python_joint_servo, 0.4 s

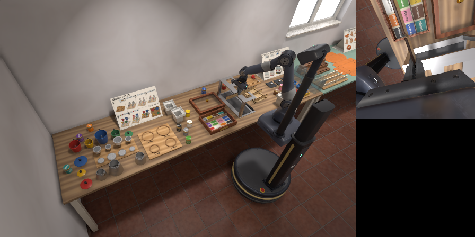R joints -28 28 96 0 56 116, 422 191 284, 0 1 -100, 100 3 0, 5. Torso joints 589. Base. Camera -680 1372 1510, 62 -32 -72, -45 -89 1
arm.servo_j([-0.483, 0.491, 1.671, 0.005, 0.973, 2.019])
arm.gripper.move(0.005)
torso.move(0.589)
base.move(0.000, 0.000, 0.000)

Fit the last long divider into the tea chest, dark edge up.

arm.servo_j([-0.725, 0.589, 1.547, 0.020, 0.986, 2.262])
arm.gripper.move(0.000)
